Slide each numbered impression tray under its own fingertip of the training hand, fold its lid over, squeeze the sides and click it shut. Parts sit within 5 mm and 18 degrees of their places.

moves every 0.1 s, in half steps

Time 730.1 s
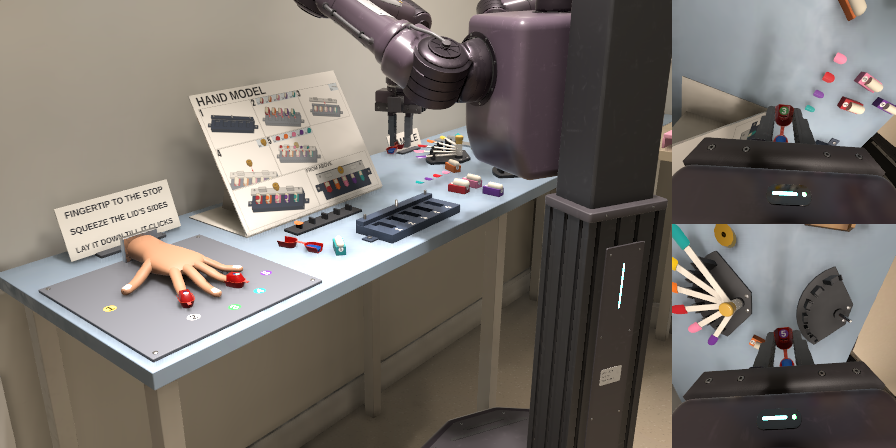C521 R588602680500600500588500452024e656512657 L534602649499600501591501459025e490510593

R439500418500454500500e454484498 L432500434e450502432
R439500420500456502500e450488498 L414500451e452508434
R439498420500456500500 L419498463e462510443
R441498422500456500500 L439498476e475508459
R443500420500454502500 L461500483
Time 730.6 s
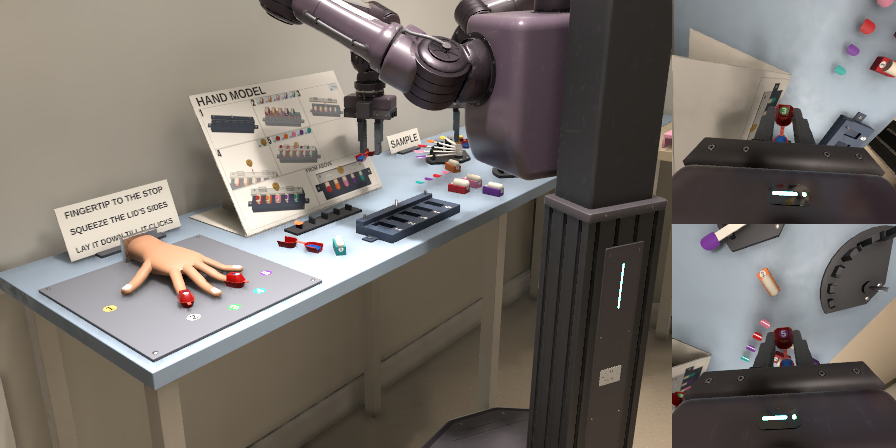C521 R571602658501600500600499494024e641508656 L514602637500600500591500459025e478511575

R443500420498454502500 L482498491
R445500424498456500500
R450498432500462500500
R458498441500468502500
R470498455500476502500
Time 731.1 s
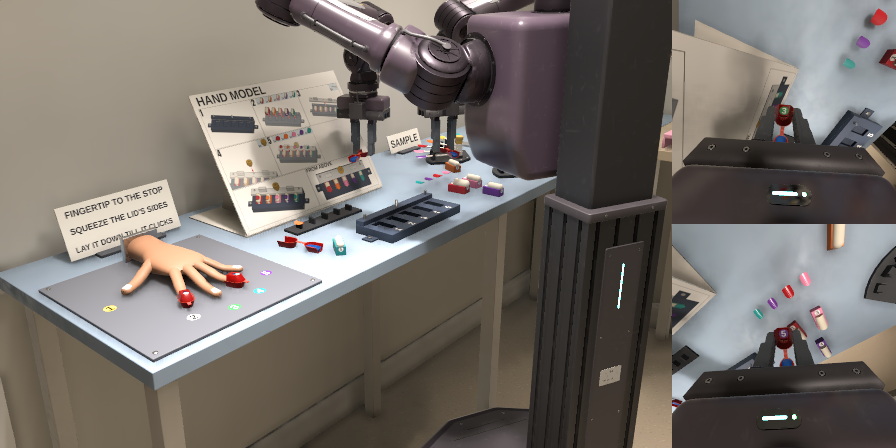C521 R556602638500600500595500532024e625506652 L511602636500600500591500459025e477512573

R481498471500484500500
R492498486500492500500
hold
R502500498
hold
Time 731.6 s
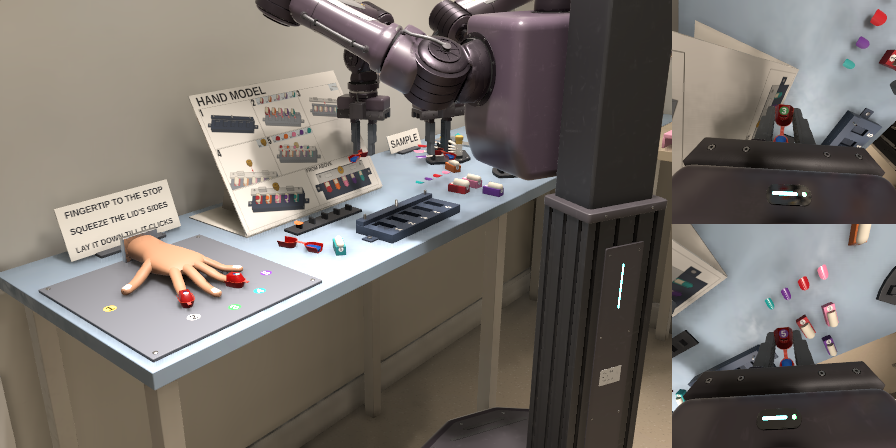C521 R553602634500600500592500540024e621506651 L512602636500600500591500459025e477512573

hold
R502498500
R504498502
R506498502
hold
hold
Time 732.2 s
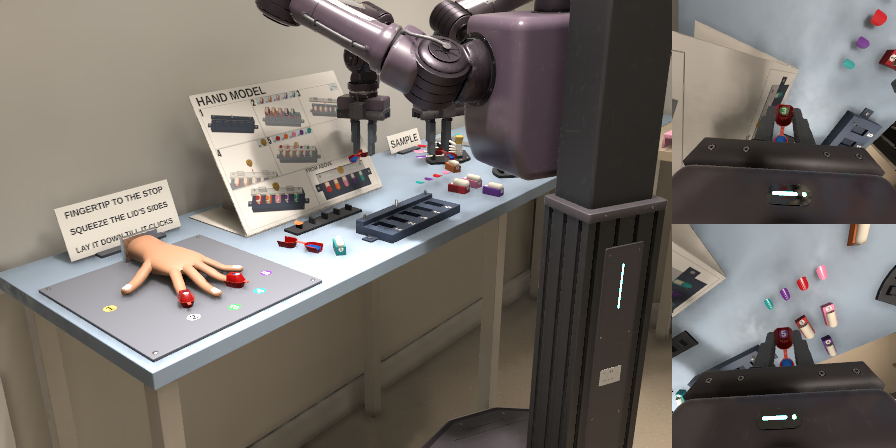C521 R553602635500600500592500540024e622506651 L512602636500600500591500459025e477512573

hold
B499501503
B496504513
B492508528
B488512542
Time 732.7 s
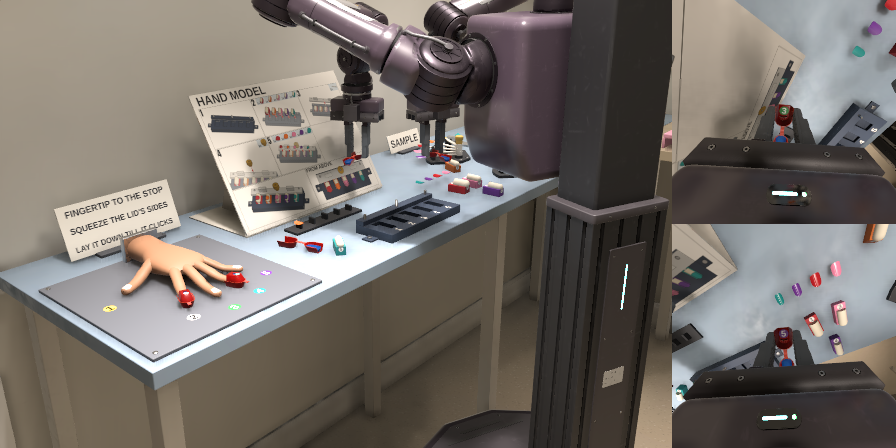C521 R548602629500600500589500545024e617506650 L506602628500600500594500465025e475512566

B485515553
B482518562
B481519568
B480520571
B480520571
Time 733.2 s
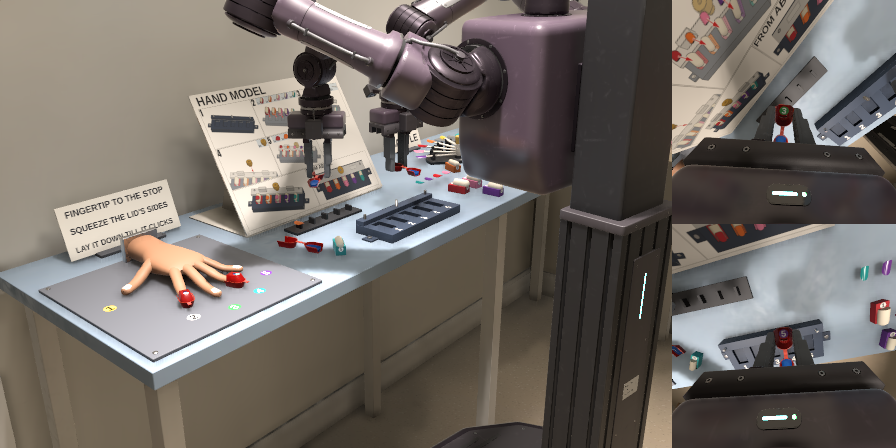C521 R525602600500600500575500566024e588506638 L485602588500600500599500489025e471512523

B480519567
B482517561
B485514552
B489511540
B493508527
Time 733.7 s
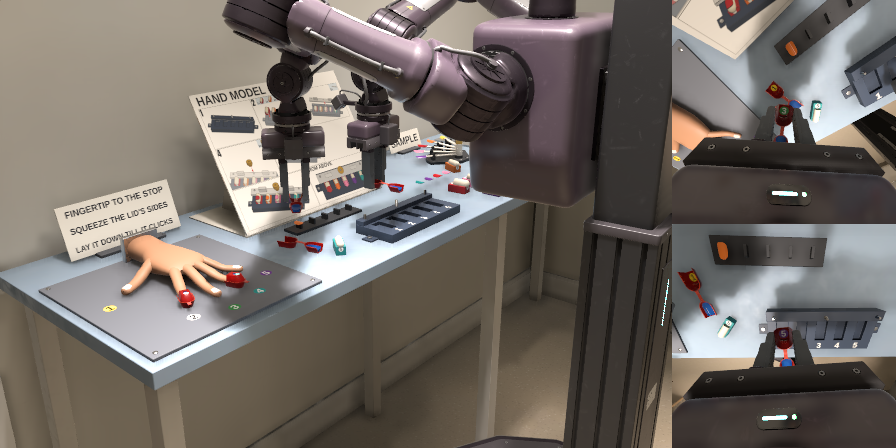C521 R514602573500600501561500580024e566506622 L477602553500600500600500509025e477512484

B497504513
B501502508
B507503515
B513506530
B518510544
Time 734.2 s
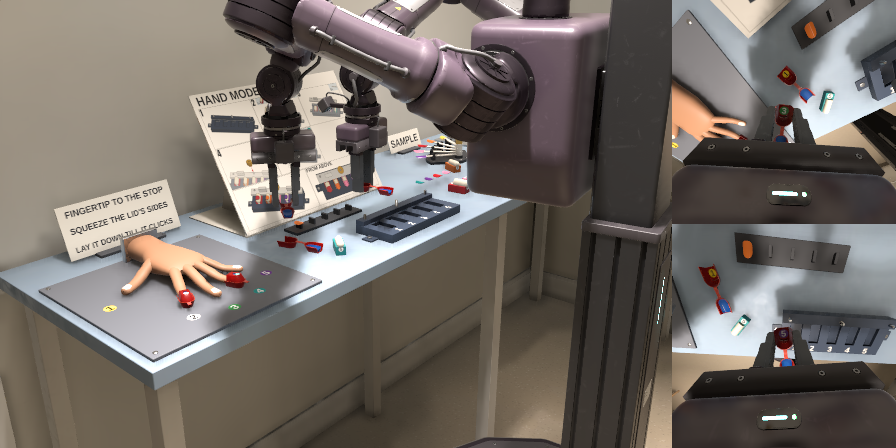C521 R507602568500600500554500584024e556506619 L471602545500600500599500517025e477512476

B522513555
B526515563
B528517569
B528517571
B528517570
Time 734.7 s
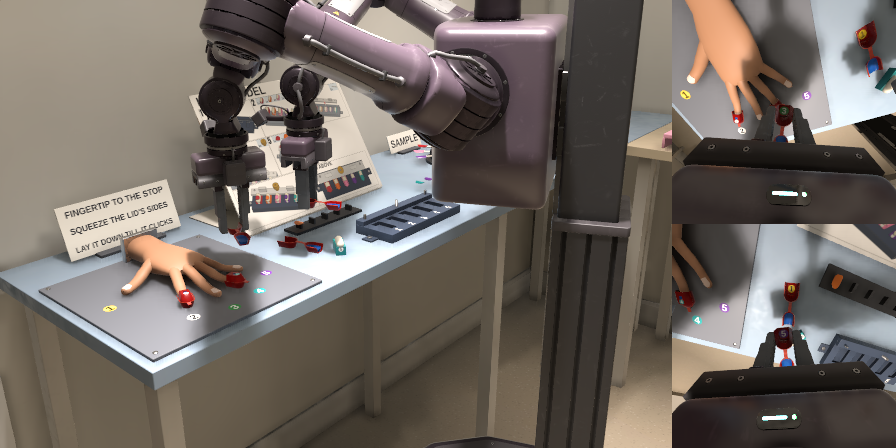C521 R481602544500600500531500595024e518506608 L452602514500600500591500542025e476512449

B527515566
B524514560
B520512551
B515509539
B510505526
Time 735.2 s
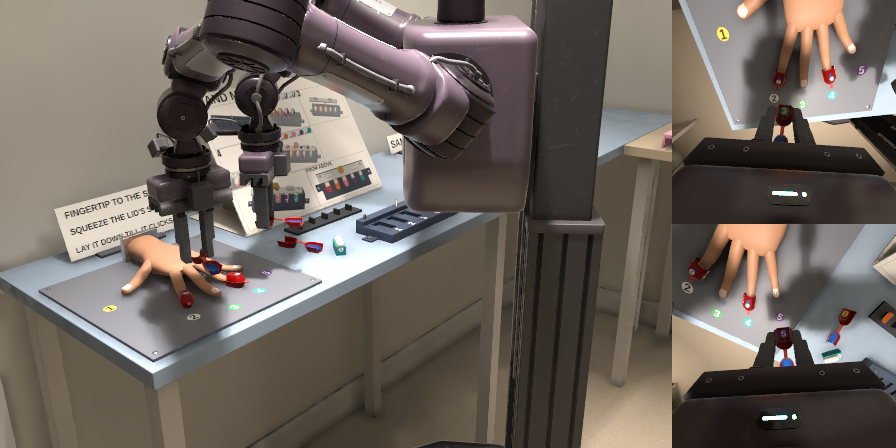C521 R466602523500600501512499599024e487506592 L444602487500600500581500559025e481512427

B505502512
hold
hold
hold
hold
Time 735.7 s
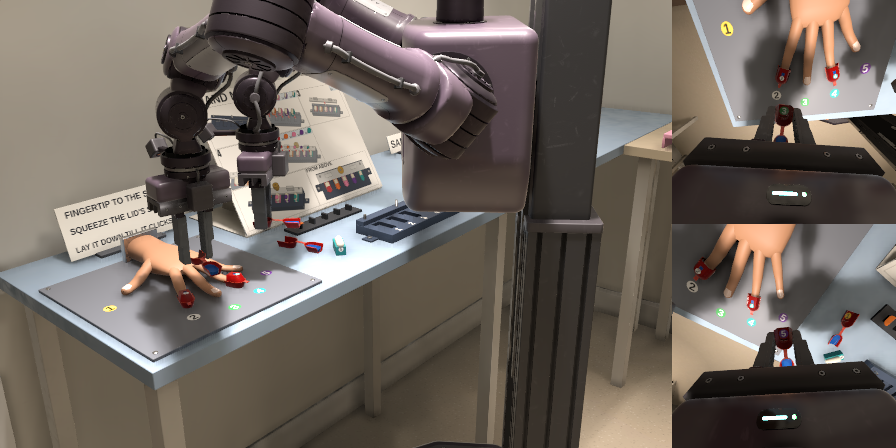C521 R465602522500600500511500599024e485506590 L444602486500600500580500559025e481512426

R496514500
R492530502
R490542502500498500500
R488548502
R490550500
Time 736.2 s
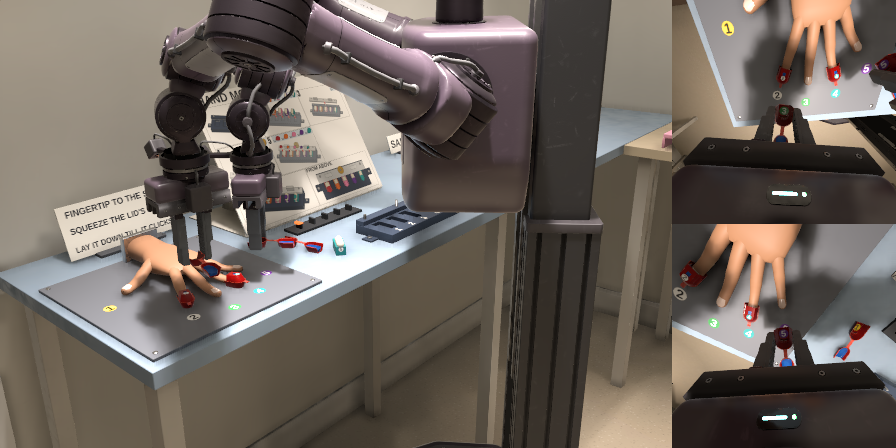C521 R462612522500600501510499600024e482511588 L444602486500600500580500559025e481512425

R492550500
R494542502
R496530502498498500500
R500516502
hold
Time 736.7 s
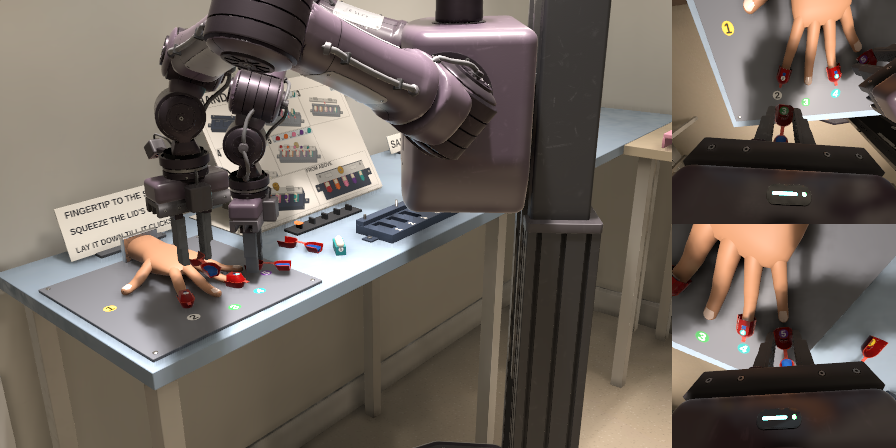C521 R461621522500600500509500600024e479517586 L444602486500600500580500559025e481512425

hold
hold
R502498502 L502498502
hold
hold
R504498502
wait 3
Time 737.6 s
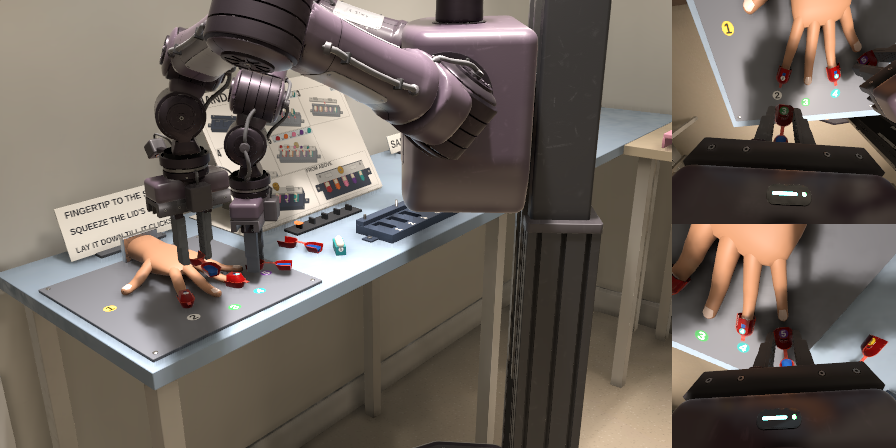C521 R461621522500600500509500600024e479517586 L444602486500600500580500559025e481512425

R502506502
R502512504
R500512504
R494508502
R488504502
